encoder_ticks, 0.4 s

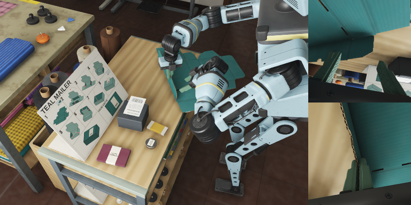R joints 85 2 -80 71 67 -91 126, 493 39 892, 0 0 -100, -86 -51 0, 3. L joints 68 39 -80 138 19 -97 -99, 396 120 936, 64 -6 -77, 9 100 1, 70. Torso joints 480. Base. Camera 256 1083 1895, 20 -63 -75, -96 -29 0
3017,2068,1138,2851,2813,1007,3483,3,2824,2488,1136,3615,2263,940,923,70,480,0,0,2048

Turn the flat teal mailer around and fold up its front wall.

3020,2077,1152,2817,2810,1014,3636,0,2803,2369,1089,3545,2201,901,953,70,479,0,0,2048
